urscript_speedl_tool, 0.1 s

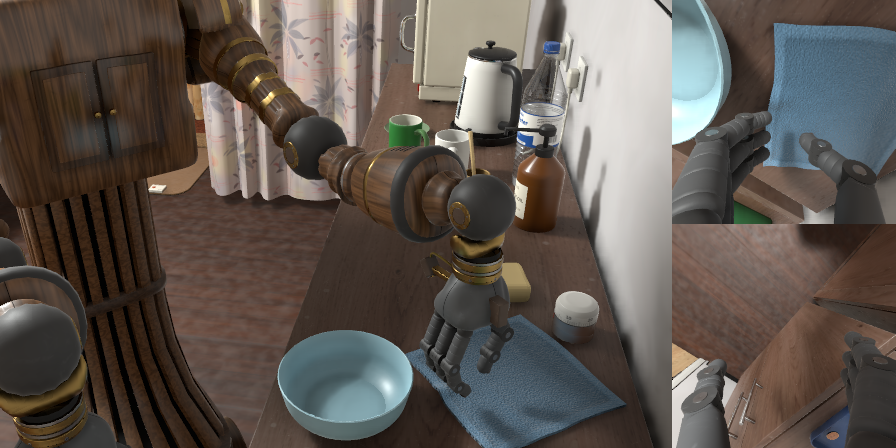R -256 593 435, 0 100 0, 82 0 57, 126, tips 0 -75 145, 23 74 147, 0 74 147, -23 74 147. L 170 585 663, 2 100 -4, 88 0 47, 31, tips 0 26 145, 23 -22 146, 0 -23 146, -23 -23 146. Camera 1446, 0 49 87, 100 0 0

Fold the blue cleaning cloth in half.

speedl(in_tool([0.000, 0.000, 0.000, 0.00, 0.00, 0.00]), a=5) # right
rq_move(0) # right
set_thumb([0.000, 0.000, 0.000]) # right
set_index([0.000, 0.000, 0.000]) # right
set_middle([0.000, 0.000, 0.000]) # right
set_ring([0.000, 0.000, 0.000]) # right
speedl(in_tool([0.025, 0.000, 0.082, -0.04, 0.08, 0.09]), a=5) # left
rq_move(196) # left
set_thumb([0.000, 0.000, 0.000]) # left
set_index([0.000, 0.019, 0.000]) # left
set_middle([0.000, 0.010, -0.010]) # left
set_ring([0.000, 0.011, -0.010]) # left
